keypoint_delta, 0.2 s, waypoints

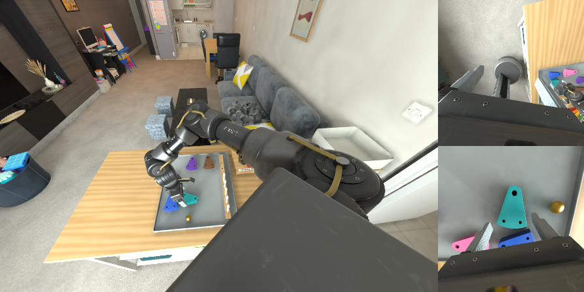R -181 706 347, 17 98 5, 27 0 -96, 84. L -495 326 -10, 0 100 0, 32 0 95, 110. Base. Head -45 45. Camera 756, 0 71 71, 100 0 0

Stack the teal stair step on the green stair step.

R500528501501499500501499500 L501500501498501499498500499 B500500500 E503500
